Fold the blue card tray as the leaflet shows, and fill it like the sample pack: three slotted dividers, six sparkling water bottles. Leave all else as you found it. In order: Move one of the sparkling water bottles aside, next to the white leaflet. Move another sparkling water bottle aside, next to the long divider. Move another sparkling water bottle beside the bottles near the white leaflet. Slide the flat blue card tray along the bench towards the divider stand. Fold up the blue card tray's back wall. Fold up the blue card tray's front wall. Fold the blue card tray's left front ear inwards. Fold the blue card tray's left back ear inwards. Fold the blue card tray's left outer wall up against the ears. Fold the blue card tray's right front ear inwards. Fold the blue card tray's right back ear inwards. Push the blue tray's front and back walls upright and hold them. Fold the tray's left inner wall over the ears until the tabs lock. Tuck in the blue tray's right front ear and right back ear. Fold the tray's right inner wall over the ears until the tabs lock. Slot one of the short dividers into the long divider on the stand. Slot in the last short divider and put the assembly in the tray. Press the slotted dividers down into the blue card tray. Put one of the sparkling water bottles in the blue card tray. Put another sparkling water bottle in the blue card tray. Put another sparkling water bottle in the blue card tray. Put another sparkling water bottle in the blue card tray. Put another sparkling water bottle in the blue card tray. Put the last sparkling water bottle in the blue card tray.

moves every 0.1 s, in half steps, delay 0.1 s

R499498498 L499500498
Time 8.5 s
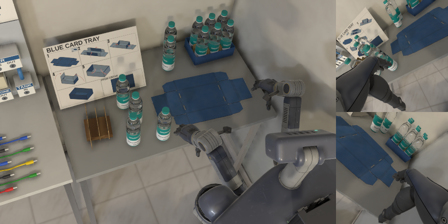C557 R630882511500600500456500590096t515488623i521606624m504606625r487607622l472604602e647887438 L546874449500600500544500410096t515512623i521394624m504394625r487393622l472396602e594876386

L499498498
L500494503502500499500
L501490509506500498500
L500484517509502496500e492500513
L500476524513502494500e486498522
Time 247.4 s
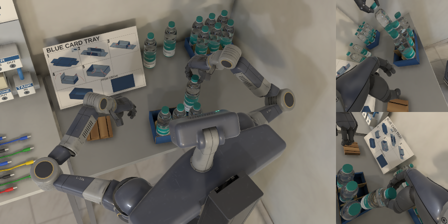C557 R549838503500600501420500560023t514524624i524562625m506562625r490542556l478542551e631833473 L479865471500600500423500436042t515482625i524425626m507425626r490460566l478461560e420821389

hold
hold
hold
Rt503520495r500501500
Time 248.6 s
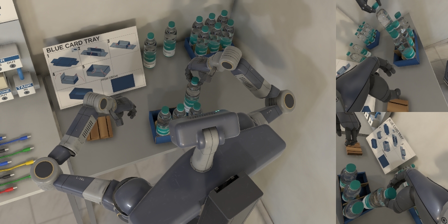C557 R549840502500600500419500559023t515524624i524562625m506561625r490543556l478542551e631834473 L479865471500600500423500436042t515482625i524425626m507425626r490460566l478461560e420821389

R500534497
R500544497
R500552497
R500550497e503536476
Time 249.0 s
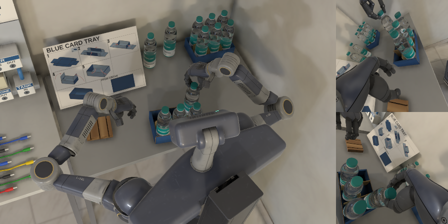C557 R549850502500600500419500559023t515524624i524562625m506561625r490543556l478542551e632841469 L479865471500600500423500436042t515482625i524425626m507425626r490460566l478461560e420821389

R500544497e504528478
R500532497
R499520496
R499508496
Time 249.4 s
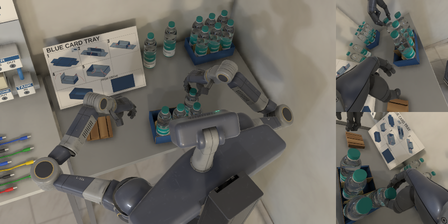C557 R549859502500600500419500559023t515524624i524562625m506561625r490543556l478542551e632849464 L479865471500600500423500436042t515482625i524425626m507425626r490460566l478461560e420821389

Rt501520495i498488496m500492497
hold
hold
hold
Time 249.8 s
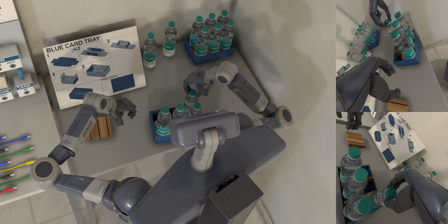C557 R549860502500600500419500559023t515524624i524562625m507562625r490543556l478542551e632850463 L479865471500600500423500436042t515482625i524425626m507425626r490460566l478461560e420821389

R500498497t501510498i499494498m500496498
Rt501500500i500499500m500499500
Rt500499500i500502500m500501500
Rt500498500i500503500m500503500
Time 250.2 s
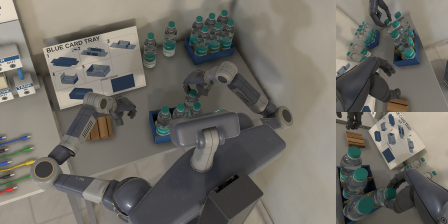C557 R549861502500600500419500559025t515522625i524563626m507562625r490543556l478542551e632850463 L479865471500600500423500436042t515482625i524425626m507425626r490460566l478461560e420821389

Rt500497500i500504500m500504500
Rt500493500i500510500m500511500r500499502l500499501
Rt500496500m500510500r500498504l501497503
Rt500499500i500507500r500499503l500499504
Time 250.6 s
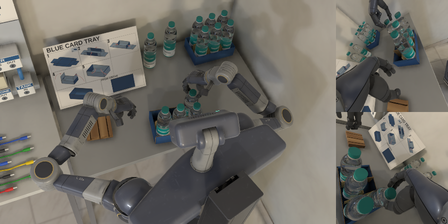C557 R549860502500600500419500559038t515517625i524571626m507571625r490542557l478541551e632850463 L479865471500600500423500436042t515482625i524425626m507425626r490460566l478461560e420821389

Rr500499506l500499503
Rm499501500l501499505
Rt500501500r500499505
Rr500500502l501500504
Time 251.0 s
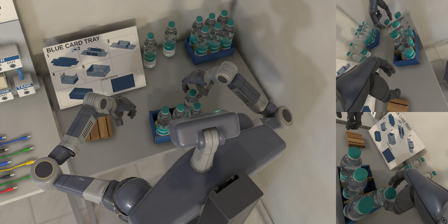C557 R549860502500600500419500559042t515518625i524575626m507575625r490541563l478539556e632850463 L479865471500600500423500436042t515482625i524425626m507425626r490460566l478461560e420821389

R499492498r500500502l500500502
R499480498
R500466497
R499452496
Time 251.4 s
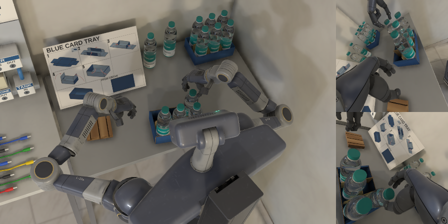C557 R549858502500600500419500559042t515518625i524575626m506575625r490540566l479539560e632849464 L479865471500600500423500436042t515482625i524425626m507425626r490460566l478461560e420821389

R500452497
R500460497
R499474498
hold
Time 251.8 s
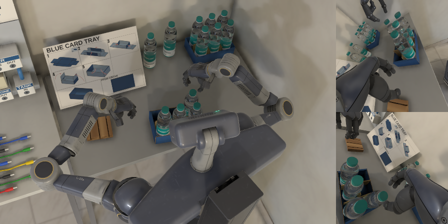C557 R549849502500600500419500559042t515518625i524575626m506575625r490540566l479539560e632842469 L479865471500600500423500436042t515482625i524425626m507425626r490460566l478461560e420821389

R500498497
hold
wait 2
B500499501
B500492509
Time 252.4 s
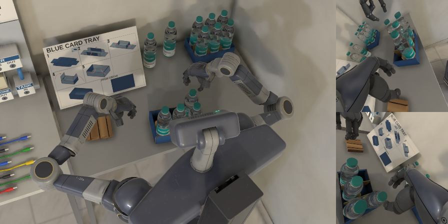C557 R549848502500600500419500559042t515518625i524575626m506575625r490540566l479539560e631842470 L479865471500600500423500436042t515482625i524425626m507425626r490460566l478461560e420821389

B500478523
B500464538
B500454549
B500449554
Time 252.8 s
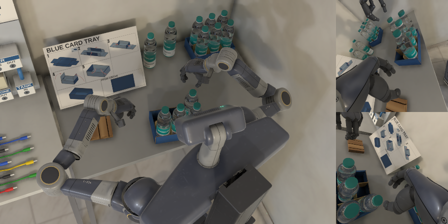C557 R547847508500600500414500552042t515518625i524575626m506575625r490540566l479539560e632842480 L479865471500600500429501430042t515482625i524425626m507425626r490460566l478461560e427821385

B500450554
B500456548
B500467536
B500481521
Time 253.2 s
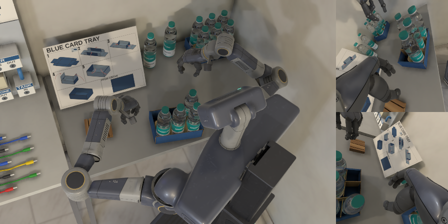C557 R544848521499600500407500538042t515518625i524575626m506575625r490540566l479539560e632842506 L484865473500600500441500419042t515482625i524425626m507425626r490460566l478461560e444821379

hold
R497496492502500499500
hold
hold
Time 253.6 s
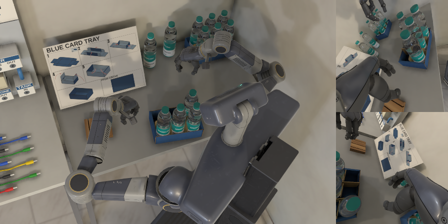C557 R542848521500600500407500536042t515518625i524575626m506575625r490540566l479539560e630841512 L483865472500600500443500418042t515482625i524425626m507425626r490460566l478461560e448821378

hold
hold
hold
hold
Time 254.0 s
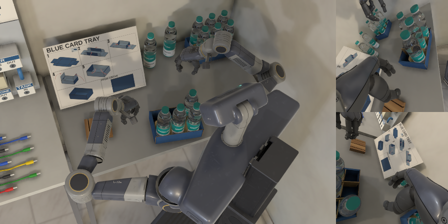C557 R543848522500600500407500536042t515518625i524575626m506575625r490540566l479539560e631841512 L483865473500600500443500418042t515482625i524425626m507425626r490460566l478461560e448821378

R491498509500504500500
R484498526500512500500
R473498546500518500500
R463498563500524500500
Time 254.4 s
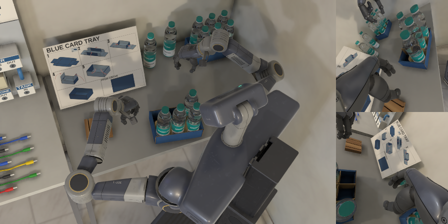C557 R541848525500600500408500540042t515518625i524575626m506575625r490540566l479539560e629841513 L483865473500600500443500418042t515482625i524425626m507425626r490460566l478461560e448821378

R456496573500530500500e459474532
R452496578503532500500e456468531
R450496582503532500500e450470530
R451496583501532502500e442472529
